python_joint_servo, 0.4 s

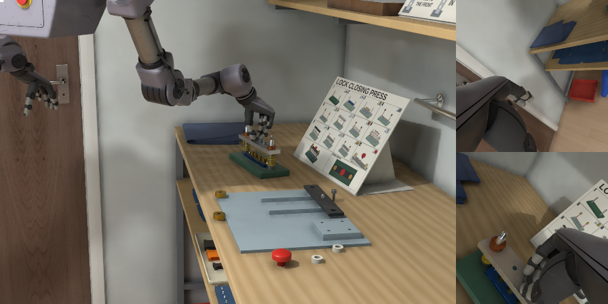R joints 29 -5 60 -22 -56 29, 642 -257 99, -1 -1 -100, 93 -36 -1, 11, tips 15 33 124, 22 59 125, 5 57 125, -12 42 56, -28 40 51. L joints -34 33 137 11 -63 26, 320 340 175, 0 0 -100, -100 0 0, 96, tips 15 12 123, 26 -105 124, 5 -106 125, -16 -106 122, -40 -102 103. Torso joints 605. Base. Camera -1105 -1124 589, 84 47 -27, 49 -87 1
right.servo_j([0.498, -0.095, 1.056, -0.382, -0.982, 0.502])
right.gripper.move(0.011)
right.move_thumb(0.015, 0.033, 0.124)
right.move_index(0.022, 0.059, 0.125)
right.move_middle(0.005, 0.057, 0.125)
right.move_ring(-0.012, 0.042, 0.056)
right.move_little(-0.028, 0.040, 0.051)
left.servo_j([-0.592, 0.573, 2.388, 0.198, -1.108, 0.457])
left.gripper.move(0.096)
left.move_thumb(0.015, 0.012, 0.123)
left.move_index(0.026, -0.105, 0.124)
left.move_middle(0.005, -0.106, 0.125)
left.move_ring(-0.016, -0.106, 0.122)
left.move_little(-0.040, -0.102, 0.103)
torso.move(0.605)
base.move(0.000, 0.000, 0.000)

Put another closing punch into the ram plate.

right.servo_j([0.498, -0.096, 1.052, -0.384, -0.978, 0.503])
right.gripper.move(0.028)
right.move_thumb(0.014, 0.027, 0.124)
right.move_index(0.023, 0.069, 0.125)
right.move_middle(0.005, 0.068, 0.124)
right.move_ring(-0.012, 0.040, 0.065)
right.move_little(-0.027, 0.038, 0.058)
left.servo_j([-0.592, 0.574, 2.389, 0.198, -1.108, 0.458])
